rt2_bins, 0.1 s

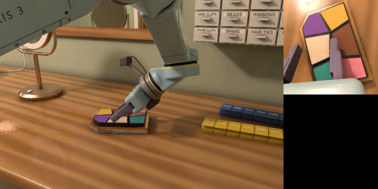R 624 -15 46, -20 74 -64, 96 26 0, 52. Camera 100 -363 306, 82 46 -33, 48 -88 -2

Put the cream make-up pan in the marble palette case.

0 129 127 139 128 128 128 71
